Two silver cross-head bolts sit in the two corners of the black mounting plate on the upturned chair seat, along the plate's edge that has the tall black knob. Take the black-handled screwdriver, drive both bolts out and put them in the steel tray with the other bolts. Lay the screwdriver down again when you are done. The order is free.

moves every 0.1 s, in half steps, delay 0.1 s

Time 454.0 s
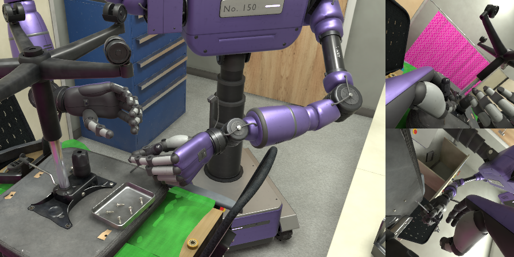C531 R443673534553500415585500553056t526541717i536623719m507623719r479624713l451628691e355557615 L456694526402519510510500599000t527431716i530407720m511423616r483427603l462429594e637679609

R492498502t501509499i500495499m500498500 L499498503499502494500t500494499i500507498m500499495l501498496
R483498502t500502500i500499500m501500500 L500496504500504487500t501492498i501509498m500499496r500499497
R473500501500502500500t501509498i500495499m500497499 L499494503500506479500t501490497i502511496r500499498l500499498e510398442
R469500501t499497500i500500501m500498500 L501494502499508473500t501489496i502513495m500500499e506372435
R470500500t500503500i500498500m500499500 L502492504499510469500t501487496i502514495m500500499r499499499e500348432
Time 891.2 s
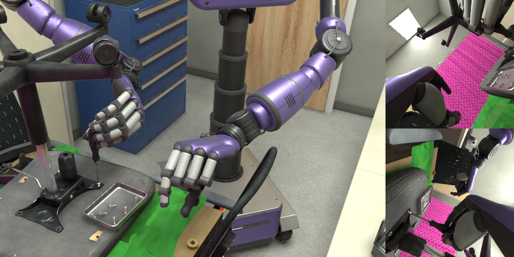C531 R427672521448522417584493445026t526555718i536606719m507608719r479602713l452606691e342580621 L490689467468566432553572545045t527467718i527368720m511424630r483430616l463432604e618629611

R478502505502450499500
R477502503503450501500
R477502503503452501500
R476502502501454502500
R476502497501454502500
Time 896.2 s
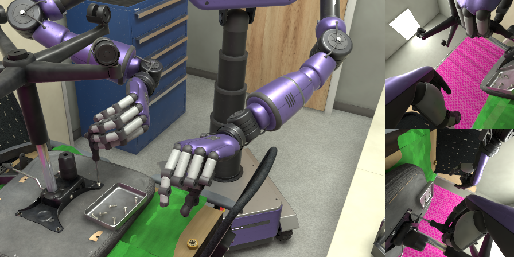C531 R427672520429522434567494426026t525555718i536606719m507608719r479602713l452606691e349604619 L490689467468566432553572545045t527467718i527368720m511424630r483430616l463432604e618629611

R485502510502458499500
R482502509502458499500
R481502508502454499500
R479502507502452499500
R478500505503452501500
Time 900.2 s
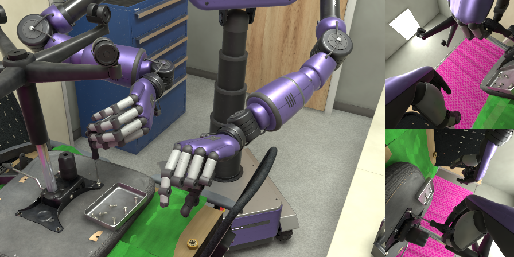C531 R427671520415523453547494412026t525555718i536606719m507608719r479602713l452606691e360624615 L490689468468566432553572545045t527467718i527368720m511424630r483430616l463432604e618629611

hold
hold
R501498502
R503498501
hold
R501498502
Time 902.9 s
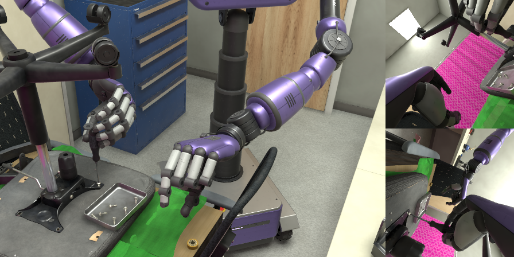C531 R427672520476523405596493474026t525555718i537606719m506608719r479602713l452606691e342554621 L490689467468566432553572545045t527467718i527368720m511424630r483430616l463432604e618629611

R475502500501452502500
R478502498501454502500e508470489
R479502495501456502500e508488485
R480502492501456502500t506528492
R482502492501456502500
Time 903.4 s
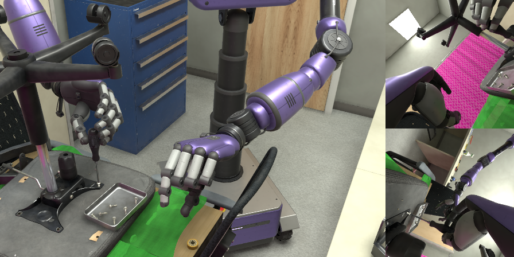C531 R425672520522523405597493521026t525555718i537606719m506608719r479602713l452606691e344543618 L490689468468566432553572545045t527467718i527368720m511424630r483430616l463432604e618629611

R485502492501462502500
R488502495501472502500
R494494497501488502500
R498486501499502503500
R504484503499514503500
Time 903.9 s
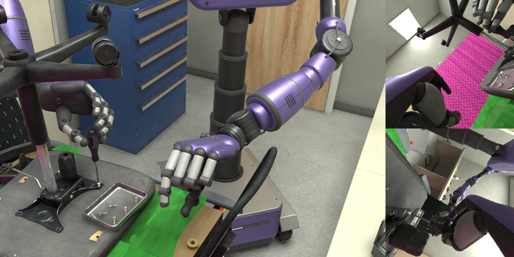C531 R424672519548524416588493548026t526555718i537606719m506608719r479602713l452606691e345545616 L490689467468566432553572545045t527467718i527368720m511424630r483430616l463432604e618629611

R507486505500524500500
R513492507499536498500
R515496510499544498500
R518496513500548500500
R518496513500548500500
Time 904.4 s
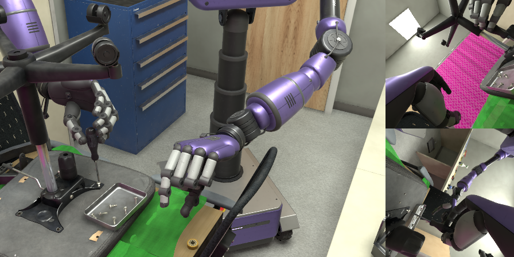C531 R424670519519524405598494518026t527555718i537606719m506607719r479602713l452606691e344540619 L490689467468566432553572545045t527467718i527368720m511424630r483430616l463432604e618629611

R519498510499546498500
R517498507499546498500
R518498504499544498500t503528491
R520496503499544498500
R519496501499544498500
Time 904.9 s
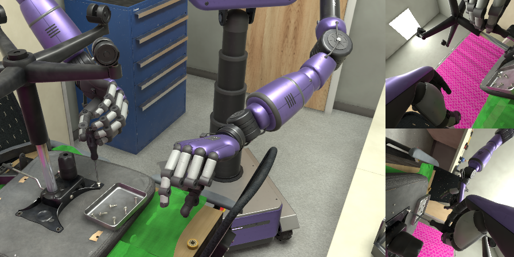C531 R425670520474524406596495472026t527555718i537606719m506607719r479602713l452606691e341556621 L490689467468566432553572545045t527467718i527368720m511424630r483430616l463432604e618629611

R516498500499542498500
R514496497497540499500
R512496498497540499500
R513496495496538497500
R512498496497538499500
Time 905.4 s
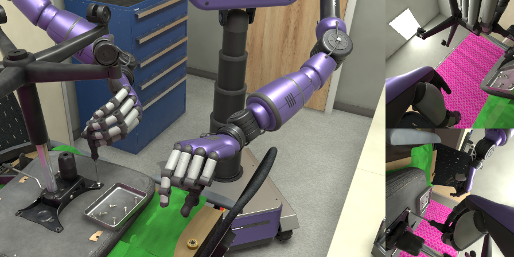C531 R426670520438525425576495436026t527555718i537606719m506607719r479602713l452606691e344591620 L490689467468566432553572545045t527467718i527368720m511424630r483430616l463432604e618629611

R511498494497538499500
R510498493497538499500
R510500493496536502500
R507502496496526502500
R504504500498512501500
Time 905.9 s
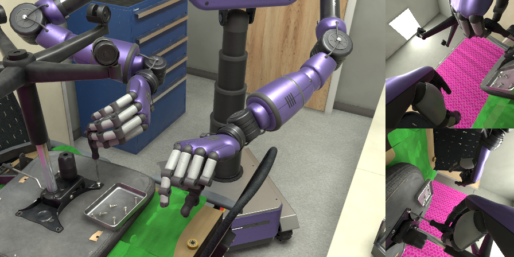C531 R427671519416525451550495413026t527555718i537607719m506607719r479602713l452606691e359624616 L490689467468566432553572545045t527467718i527368720m511424630r483430616l463432604e618629611

hold
hold
hold
hold
R495498503t502528491
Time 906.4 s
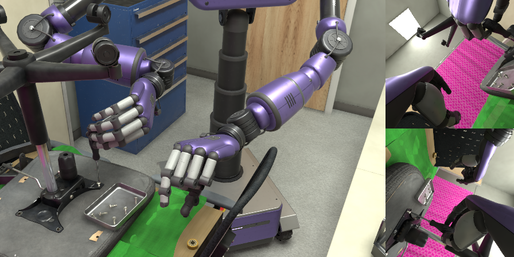C531 R428671519415524453547495412026t527555718i537607719m506607719r479602713l452606691e360625616 L490689467468566432553572545045t527467718i527368720m511424630r483430616l463432604e618629611

hold
R496500505
hold
R499498503
hold
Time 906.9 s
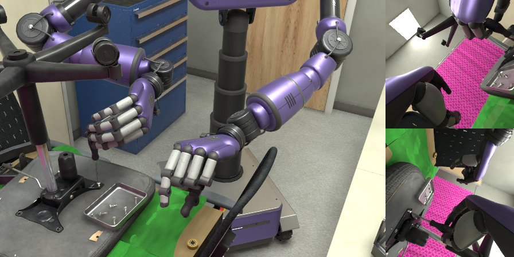C531 R427671520415524453547495412026t526555718i537606719m506607719r479602713l452606691e359624616 L490689467468566432553572545045t527467718i527368720m511424630r483430616l463432604e618629611

hold
hold
hold
R501498502
R503500501
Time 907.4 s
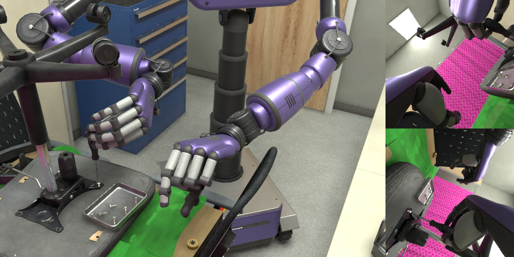C531 R427671520415524453547495412026t526555718i537606719m506607719r479602713l452606691e359624616 L490689467468566432553572545045t527467718i527368720m511424630r483430616l463432604e618629611

R501502502
R499504503
R499502503
hold
hold
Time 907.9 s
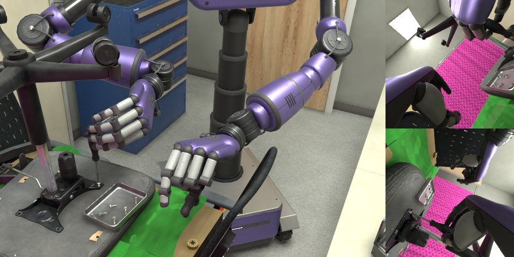C531 R427672519415524453547494412026t526555718i537606719m506607719r479602713l452606691e360625616 L490689467468566432553572545045t527467718i527368720m511424630r483430616l463432604e618629611

hold
R496502505500488500500
R493504508500474500500
R490504512499464498500
R489502513499460498500
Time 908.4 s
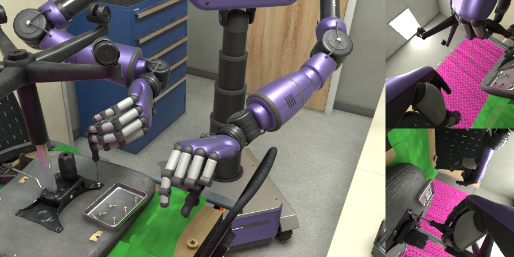C531 R427672519421524443558494418026t526555718i537606719m506608719r479602713l452606691e352612619 L490689467468566432553572545045t527467718i527368720m511424630r483430616l463432604e618629611

R486502512500458500500
R484502508502458499500
R482502509502458499500
R481502508502456499500
R480502506503454501500
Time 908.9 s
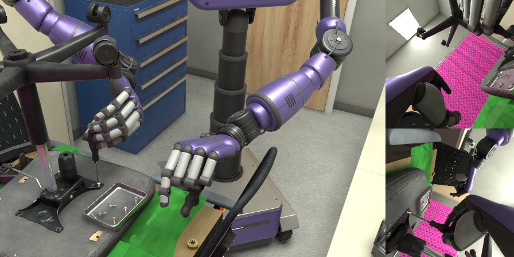C531 R427672520450523416585493448026t525555718i537606719m506608719r479602713l452606691e341573621 L490689467468566432553572545045t527467718i527368720m511424630r483430616l463432604e618629611

R480502504503452501500
R480502504503452501500
R477502503501452502500
R477502499501454502500
R478502496501456502500e508468489
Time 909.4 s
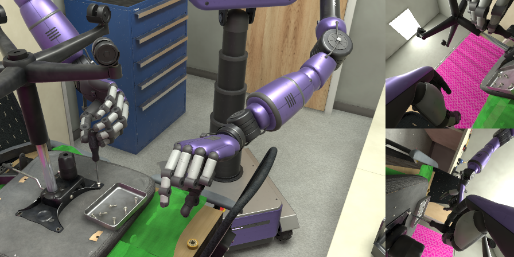C531 R425672520494523403599493492026t525555718i537606719m506608719r479602713l452606691e343547620 L490689467468566432553572545045t527467718i527368720m511424630r483430616l463432604e618629611

R479502495501456502500e508482485
R481502494501456502500
R483502493501456502500
R485502492501462502500
R487502493499470503500
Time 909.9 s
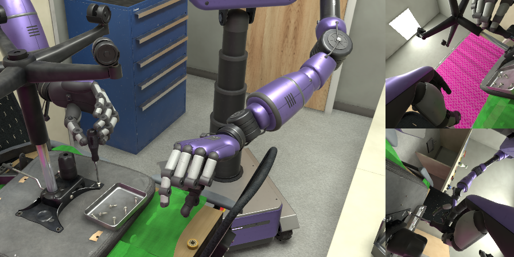C531 R424672520537523410593493537026t525555718i537606719m506608719r479602713l452606691e345544616 L490689468468566432553572545045t527467718i527368720m511424630r483430616l463432604e618629611

R494496497499484503500
R497488499
R504484503499510503500
R507486505499520503500
R512490510500534500500
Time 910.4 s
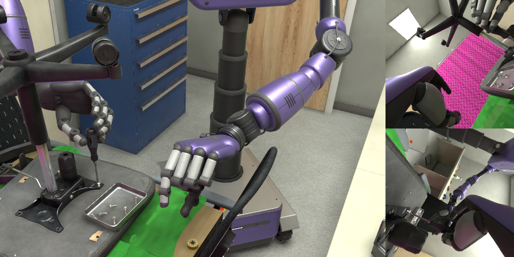C531 R424670519544524413590494544026t526555718i537606719m506608719r479602713l452606691e345541616 L490689467468566432553572545045t527467718i527368720m511424630r483430616l463432604e618629611

R514496513500546500500
R516498512500552500500
R517498511499550498500
R517498511499546498500
R516498509499544498500
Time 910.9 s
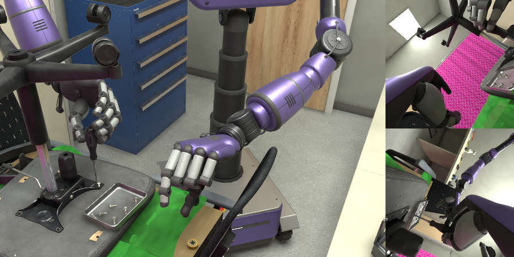C531 R424670519501524403600495500026t526555718i537606719m506608719r479602713l452606691e343543620 L490689467468566432553572545045t527467718i527368720m511424630r483430616l463432604e618629611

R519496506499544498500
R520496503499544498500
R517498502499544498500
R516500500499542498500
R516498500499540498500
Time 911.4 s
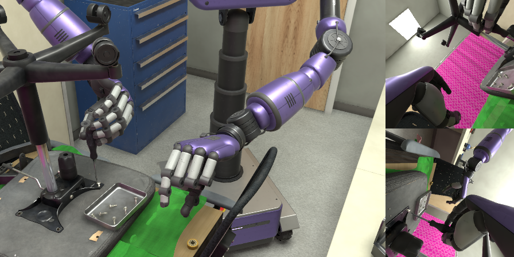C531 R425670519458524412590495456026t526555718i537606719m506608719r479602713l452606691e341567621 L490689467468566432553572545045t527467718i527368720m511424630r483430616l463432604e618629611

R515496499497538499500
R512498498497538499500
R512500496497538499500
R511498494497538499500
R511498494497536499500
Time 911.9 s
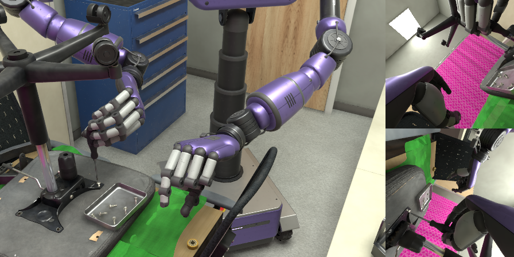C531 R426670520429525434567495426026t526555718i537606719m506608719r479602713l452606691e349604619 L490689467468566432553572545045t527467718i527368720m511424630r483430616l463432604e618629611

R510500493496536500500
R509502495496530502500
R504504500498516501500
R501502502
hold
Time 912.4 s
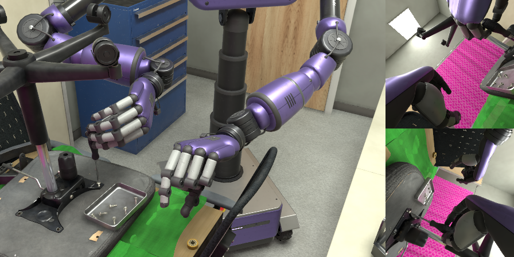C531 R427671519415524454546495411026t526555718i537606719m506608719r479602713l452606691e360626616 L491689467468566432553572545045t527467718i527368720m511424630r483430616l463432604e618629611

hold
R499498503
hold
hold
hold
R500500500
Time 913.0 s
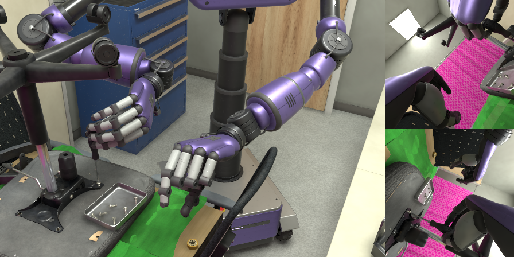C531 R427671519415524453547494412026t526555718i537606719m506608719r479602713l452606691e360625617 L490689467468566432553572545045t527467718i527368720m511424630r483430616l463432604e618629611

R500504500
R501506502
hold
hold
hold
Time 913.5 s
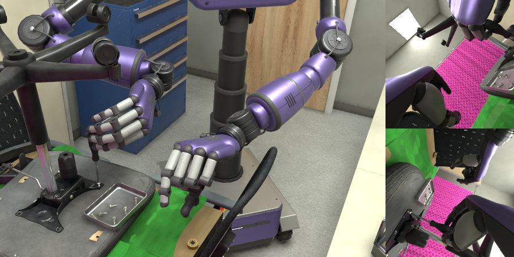C531 R427672519415524453547494412026t526555718i537606719m506608719r479602713l452606691e360626617 L490689467468566432553572545045t527467718i527368720m511424630r483430616l463432604e618629611

R496502505500486500500
R493504508500474500500
R489502513500464500500
R489502513500460500500
R488502511502458499500
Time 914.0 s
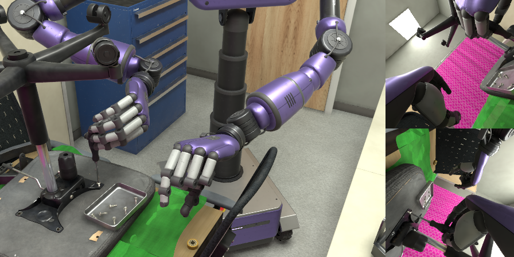C531 R427672519429523434567494426026t525555718i537606719m506608719r479602713l452606691e349605620 L490689467469566432553572545045t527467718i527368720m511424630r483430616l463432604e618629611

R485502510502460499500
R484502508502460499500t504528492m501491496
R483502507502458499500
R480502506502456499500
R480502506503454501500
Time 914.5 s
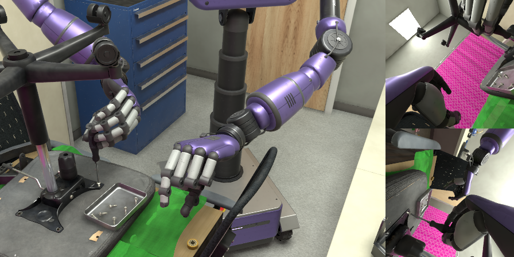C531 R427672520461523411591493458026t525555718i537606719m507608719r479602713l452606691e341567621 L490689467468566432553572545045t527467718i527368720m511424630r483430616l463432604e618629611

R480502504501452502500
R479502502501452502500
R478502501503454501500
R478502498501456502500
R479502495501456502500
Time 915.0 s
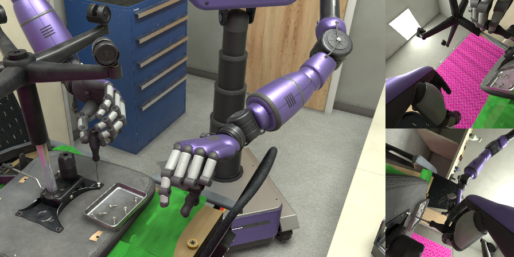C531 R426672520506523403600493504026t525555718i537606719m507608719r479602713l452606691e343545619 L490689467468566432553572545045t527467718i527368720m511424630r483430616l463432604e618629611

R479502495501456502500t505528491
R480502492501456502500
R485502492499460503500
R487502493499468503500
R491496496501482502500
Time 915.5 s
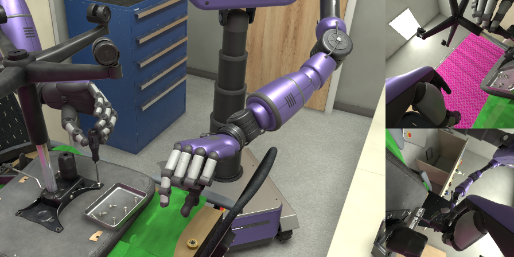C531 R424672520545523414589493545026t525555718i537606719m507608719r479602713l452606691e344545617 L490689467468566432553572545045t527467718i527368720m511424630r483430616l463432604e618629611

R495488498501496502500
R501484502499508503500
R506486503498518501500
R511490508500530500500
R515496510500542500500
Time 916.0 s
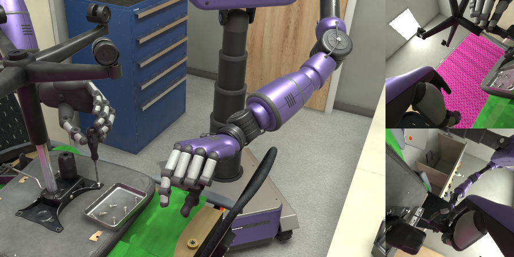C531 R424670519536525410593494536026t526555718i537606719m507608719r479602713l452606691e345540617 L490689467468566432553572545045t527467718i527368720m511424630r483430616l463432604e618629611

R516496512499548498500
R516496512499548498500
R515498510500546500500
R515498508500544500500
R519498506499544498500
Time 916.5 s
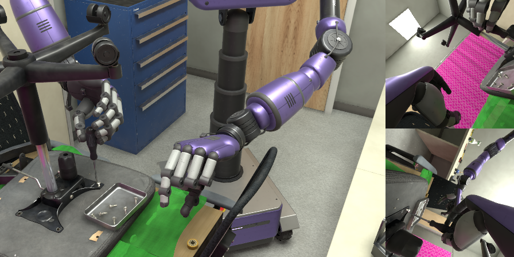C531 R425670519491524403599495490026t526555718i537606719m507608719r479602713l452606691e343544621 L490689467468566432553572545045t527467718i527368720m511424630r483430616l463432604e618629611

R519498506499544498500
R518496504499544498500
R516498500499542498500
R515498499499542498500
R514496497496540497500
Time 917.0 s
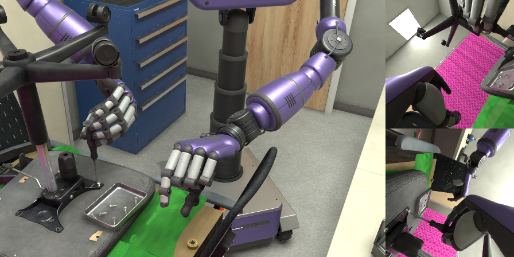C531 R426670519451525417585495448026t526555718i537607719m507608719r479602713l452606691e341571621 L490689467468566432553572545045t527467718i527368720m511424630r483430616l463432604e618629611

R512498498497540499500
R512498496497540499500e541656478
R511498494497538499500
R512498493496538500500
R511500494496538502500
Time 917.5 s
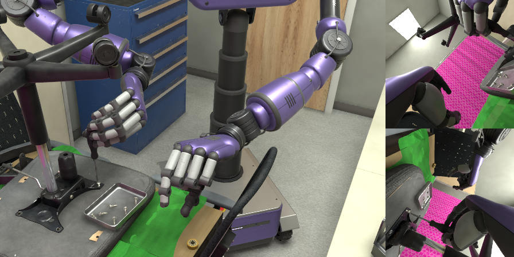C531 R426670519424525441560494420026t526555718i537607719m507608719r479602713l452606691e351608616 L490689467468566432553572545045t527467718i527368720m511424630r483430616l463432604e618629611

R509502495498532501500
R505502497498518501500
R501502502
hold
hold
